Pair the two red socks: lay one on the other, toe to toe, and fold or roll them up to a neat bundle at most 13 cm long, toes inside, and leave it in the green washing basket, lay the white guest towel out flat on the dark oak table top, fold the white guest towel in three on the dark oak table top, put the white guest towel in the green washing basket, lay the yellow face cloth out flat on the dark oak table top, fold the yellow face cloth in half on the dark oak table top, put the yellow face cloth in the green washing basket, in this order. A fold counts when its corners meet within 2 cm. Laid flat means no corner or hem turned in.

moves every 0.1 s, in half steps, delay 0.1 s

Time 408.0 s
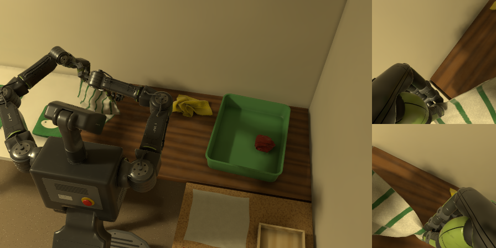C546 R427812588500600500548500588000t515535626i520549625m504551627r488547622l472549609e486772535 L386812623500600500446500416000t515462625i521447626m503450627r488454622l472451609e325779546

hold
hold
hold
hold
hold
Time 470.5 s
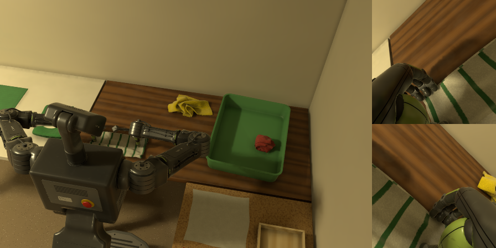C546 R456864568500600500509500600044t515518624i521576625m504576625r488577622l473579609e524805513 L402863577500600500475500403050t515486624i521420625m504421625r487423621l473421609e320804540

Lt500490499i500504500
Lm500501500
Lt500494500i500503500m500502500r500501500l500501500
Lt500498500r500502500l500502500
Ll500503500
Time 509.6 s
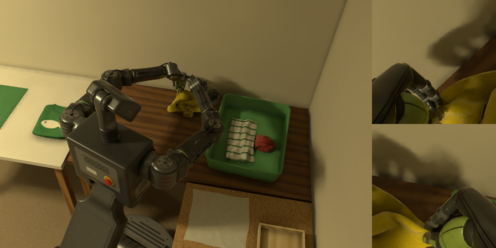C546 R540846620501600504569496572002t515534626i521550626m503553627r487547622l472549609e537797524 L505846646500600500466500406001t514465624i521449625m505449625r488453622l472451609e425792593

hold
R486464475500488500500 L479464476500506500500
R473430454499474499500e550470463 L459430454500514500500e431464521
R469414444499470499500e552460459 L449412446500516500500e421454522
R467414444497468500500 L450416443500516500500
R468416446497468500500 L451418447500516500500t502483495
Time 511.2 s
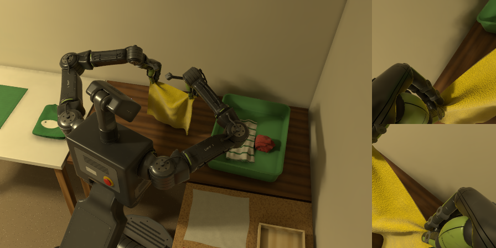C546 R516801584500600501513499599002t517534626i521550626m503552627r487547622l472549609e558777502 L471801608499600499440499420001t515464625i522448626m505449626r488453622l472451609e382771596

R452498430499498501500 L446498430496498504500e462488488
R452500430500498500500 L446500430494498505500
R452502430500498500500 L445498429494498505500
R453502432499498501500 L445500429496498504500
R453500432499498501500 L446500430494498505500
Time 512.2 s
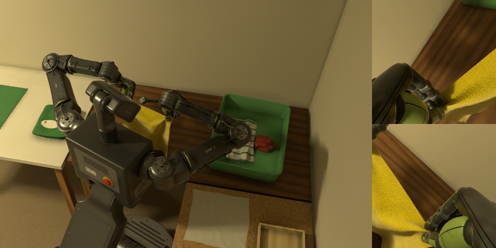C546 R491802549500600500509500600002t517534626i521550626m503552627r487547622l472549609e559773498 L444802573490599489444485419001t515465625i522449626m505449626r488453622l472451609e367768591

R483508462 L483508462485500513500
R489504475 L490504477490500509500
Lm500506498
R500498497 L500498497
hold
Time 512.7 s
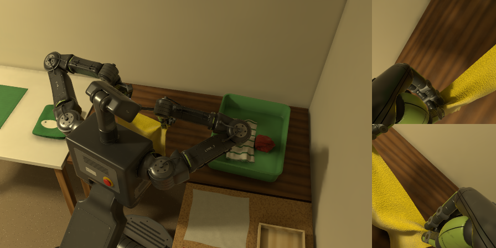C546 R487804542500600500509500600002t517534626i521550626m503552627r487547622l472549609e559771499 L440804566482596480445473421001t515465625i522449626m505449626r488453622l472451609e369766591

hold
hold
hold
R503500503 L503500503501500499500
R516516534 L515514532510500491500e489510496
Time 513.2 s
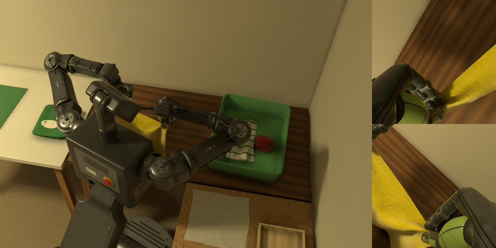C546 R487804542500600500509500600002t517534626i521550626m503552627r487547622l472549609e559771499 L440804566482596479445473421001t515465625i522449625m504450626r488453622l472451609e369766591

R531532566 L530530561519500483500
R539540580 L536540577522500480500
R542542583503500500500 L539542580522500480500
R540546579506500498500 L536546577521500484500
R539552575507500496500 L535552573519500486500
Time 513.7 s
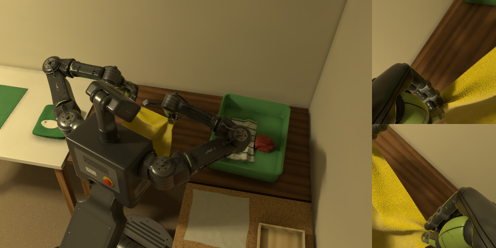C546 R495812558500600500509500600002t517534626i521550626m503551627r487547622l472549609e560781498 L448812582495600494443492418001t515465625i522449626m504450626r488453622l472451609e366774591

R537554572510500496500 L535556570516500488500
R535558570510500496500 L535560570513500491500e510534505
R535560570512500495500 L537560572512500492500e514530507
R535560570513500494500e494536505 L535560570513500494500e516530510
R534558569513500494500e493534507 L536558567513500494500
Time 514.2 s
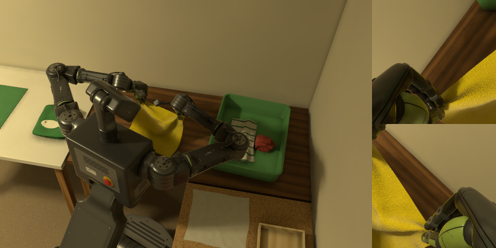C546 R506828579504600507509493599002t517534626i521551626m503552627r487547622l472549609e559792500 L459827603503600507443507418001t515465625i522449626m504450626r488453622l472451609e367784593

R531554566516500494500e488536511 L534554566515500492500
R531552566517500493500e488536511 L533554564516500491500
R530548564517500493500 L532550563518500490500
R530544564519500491500 L532546563518500490500
R530544561519500491500 L530544561519498491500
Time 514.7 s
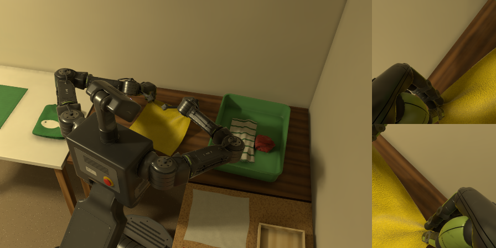C546 R516843597510598519508480598002t517534626i521551626m503552627r487547622l472549609e556801503 L468843621510598519444522420001t515465625i522449626m504449626r488453622l472451609e373792594

R528542556519500491500 L529542554519500491500
R523540547517500493500 L525542547516500491500e525530502
R514538528 L514538528510500494500
R504534507 L504536507
R498526491501500501500 L496528493500500500500
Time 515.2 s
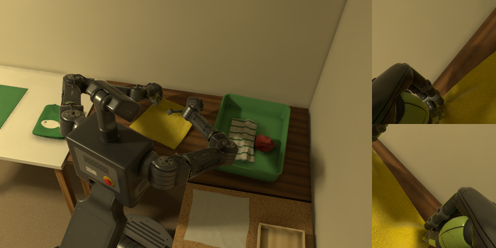C546 R523855611517593531506467594002t517534626i521551626m503552627r487547622l472549609e551810506 L475855635516593532446536424001t515464625i522448626m504449626r488453622l472451609e379801595

R494520484496500504500 L494520484494500502500
R495516486488500505500 L494514484488498505500
R496512490483500507500e499478514 L496512490484498509500
R503510503475500511500 L503508503477500513500
R510508515472500514500 L508506515471500515500
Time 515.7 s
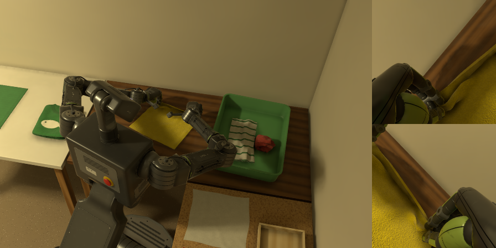C546 R521862609513596524507475596002t517534626i521551626m503552627r487547622l472549609e550810506 L474861633512596525445528421001t515465625i522449626m504449626r488453622l472451609e380802595

R513506523468500515500 L513508523466500516500
R514506525469500514500 L514506525471500515500e550474512
R509504516481500509500 L508504515481500509500e536482508
R504502504
L499502499
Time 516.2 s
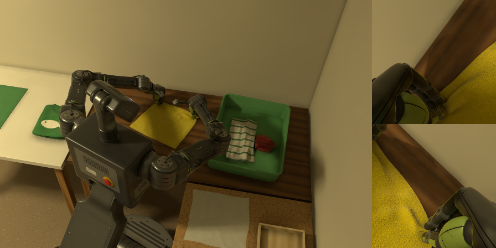C546 R523863613500600500508500600002t517534626i521550625m503551626r487547622l472549609e544803516 L476862637500600500443500418000t515465625i522449626m504450626r488453622l472451609e390796598

hold
Rm501495497 Li498509497m500504497
Rt499513495i500499499m501502498r499507501l498507501 L499504499t501491497i499501499m500497499r499493501l498494501
R500504497t499496498i500514501m501516500r499516501l498518502 Lt501506499i500486501m499484500r499479502l498482501
R501504499t498485498i500524500m501521500r499525501l500525500 L500504500t501517500i500476500m500479501r499470501l499475501
R503504500t499482499i500523499m501517499r500524500 L499504501t501520500i500477500m500483500r500480500l502477499
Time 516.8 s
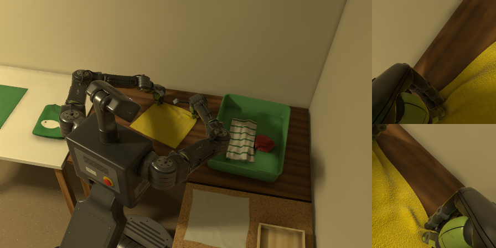C546 R524863613500600500508500600005t516534625i521553626m504555625r487554623l470556610e544804517 L476862637500600500443500418004t515465624i521446626m504445625r487445623l470445610e390796598

R503504500t499482499i500522497m500517499r501514499l501509499 L500504503t500518500i499480498m500481499r501492498
R503502500t500487499i500515498m500513499r501506498l501507499 L500504503t500512499i500486498m500485499r501497498
R504502502i499511498m500511499 L500502503t500509499i500489499m500487499l501498499
R504500502m500506500 L498502504
R504500502t500506501i500499502m500500501r500499500l501499500 L500500506t500500501m500495501r500501500l500501500
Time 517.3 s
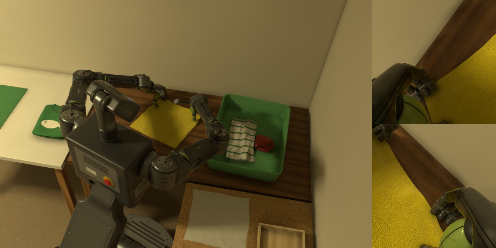C546 R524864614500600500508500600050t515515623i521581624m504580624r487576622l472577610e544804517 L476863638500600500443500418048t515485624i521421624m504422624r487425622l472422609e390796598

R507500502t500514500i500493502m500495501 L500500506t500490500i500504501m500501501r500501500
R507500502t500520498i500489501m500493500 L501500504t500484499i500508501m500504501
R505500503t500517498 L501502504t501483498i500509501m500505501
R504500504i500494500m500496500r500498500l500499500 L498502504i500507500
R503498503t500503500m500497500r500497500l500497500 L498502504t500493499i500506500m500504500r500503500l500503500
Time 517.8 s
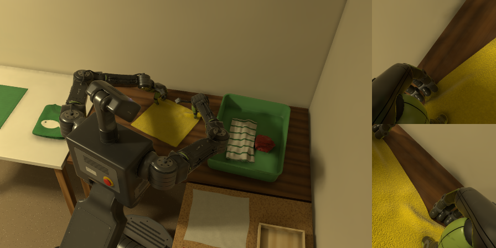C546 R526864615500600500509500600031t516529622i520574625m504577625r487575621l473577609e543804518 L477863640500600500443500418036t516473623i521424625m504422624r487425621l472423609e391796598

R504498502t500499501r500496500l500496500 L498502504t499499500i500504500r500504500l500504500
R504496502t500497501m500498500r500496500l500496500 L498498504t499502501i500502500m500502500r500505500l500505500
R504480502t499497501i501501500r500497500l500497500 L497482503t499503501r500504500
R503460500t499497501r500498500l500498500 L499462501t500504501i500499500m500501501l500503500
R503448500t499497501 L500450500t500503501
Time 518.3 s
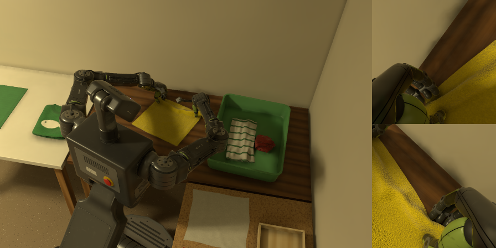C546 R527863616500600500509500600027t516531623i520572625m504574625r487571621l473573609e542803518 L477862642500600500443500418027t516469623i521429625m504426624r487429621l472427609e391795598

R500448500t500488501i500504500m500503500r500507500l500507500 L501448499t500512501i500495500m500497500r500492500l500493500
R501450499m500503501 L503450500m500497500r500492500
R501452499 L503452500
R501470499 L501470499
hold
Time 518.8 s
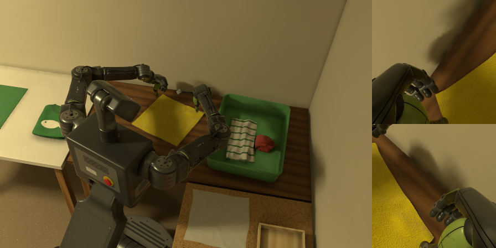C546 R527850617500600500508500600043t515519624i521576625m504576625r487576621l473578609e544797518 L477849643500600500443500418042t515482624i521424625m504424625r487423621l472422609e390790598

R501498499 L499496499
hold
hold
hold
R503512503499514501500t500503500m500499500r500497500l500497500e488494511 L508512509499502501500t500498500r500503500l500503500e520500504
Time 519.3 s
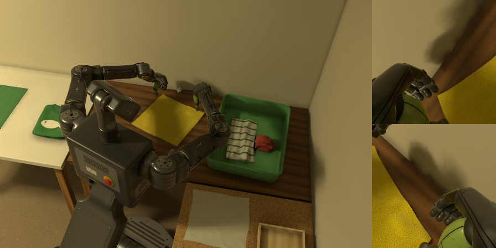C546 R528848617500600500508500600044t515518624i521576625m504576626r487577621l473578609e544797519 L477848643500600500443500418043t515482624i521424625m504424625r487423621l472422609e390790598

R506526510496530501500t500507499i500497500m500498499e475498523 L514526519496504504500t500493500i500503500m500501500
R509530513494536502500t500502500i500500501m500499500l500498500e466510528 L518532524496504504500t500498500i500500501m499500500
R509530513494534502500t500506499i500497500m500497499e463512527 L517532525496502504500t500494499i500503500m500502500
R508530509493532501500t500501500i500499500m500499500 L514528522496502504500t500499500i500501500m500501500
R507528507494528500500t500506499i500496499m500498499 L512526516497502503500t500494499i500504499m500502500
